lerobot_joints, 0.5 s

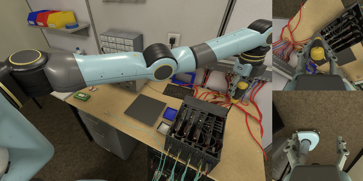R joints 29 0 84 0 -114 0, 507 -241 804, -5 0 -100, 0 -100 0, 104. L joints 80 42 25 10 -100 -80, 549 674 1043, 8 2 -100, -67 -74 -7, 31. Torso joints 440. Camera 423 133 1419, -42 63 -65, 86 51 -6
{"right_j1.pos": 29.0, "right_j2.pos": 0.0, "right_j3.pos": 83.9, "right_j4.pos": -0.1, "right_j5.pos": -113.7, "right_j6.pos": 0.0, "right_grip.pos": 100, "left_j1.pos": 80.0, "left_j2.pos": 41.6, "left_j3.pos": 24.5, "left_j4.pos": 10.4, "left_j5.pos": -100.5, "left_j6.pos": -80.3, "left_grip.pos": 30, "t1.pos": 440.2}

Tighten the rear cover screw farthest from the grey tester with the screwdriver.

{"right_j1.pos": 29.0, "right_j2.pos": 0.0, "right_j3.pos": 83.9, "right_j4.pos": -0.1, "right_j5.pos": -113.8, "right_j6.pos": 0.0, "right_grip.pos": 100, "left_j1.pos": 81.1, "left_j2.pos": 41.2, "left_j3.pos": 23.8, "left_j4.pos": 8.9, "left_j5.pos": -101.1, "left_j6.pos": -56.0, "left_grip.pos": 0, "t1.pos": 440.4}
